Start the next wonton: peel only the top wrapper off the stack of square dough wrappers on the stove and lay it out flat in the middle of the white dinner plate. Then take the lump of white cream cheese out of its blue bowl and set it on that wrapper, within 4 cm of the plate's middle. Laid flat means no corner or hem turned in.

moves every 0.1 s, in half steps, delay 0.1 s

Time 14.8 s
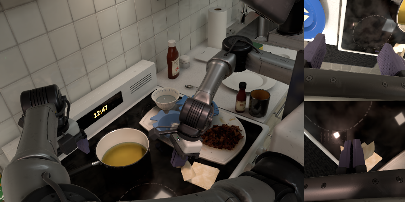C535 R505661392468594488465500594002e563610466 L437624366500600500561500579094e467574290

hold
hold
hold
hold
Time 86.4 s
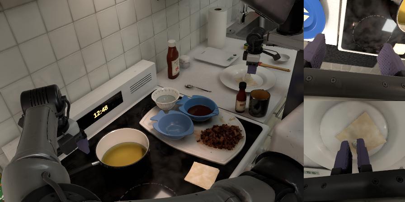C535 R606676542501600504460504408013e668616489 L437624366500600500561500579094e467574290

hold
hold
hold
hold
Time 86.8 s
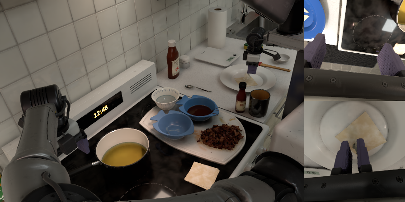C535 R606676542501600504460504408013e668616489 L437624366500600500561500579094e467574290

hold
hold
hold
hold
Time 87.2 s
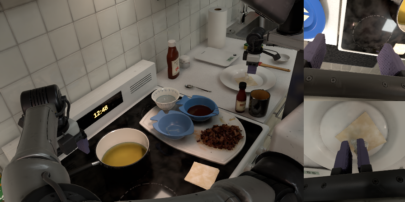C535 R606676542501600504460504408013e668616489 L437624366500600500561500579094e467574290

hold
hold
hold
hold
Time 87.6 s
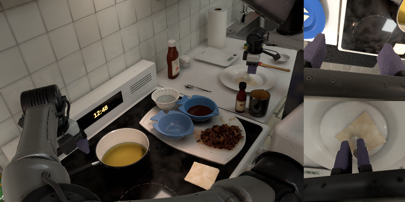C535 R606676542501600504460504408013e668616489 L437624366500600500561500579094e467574290

hold
hold
hold
hold
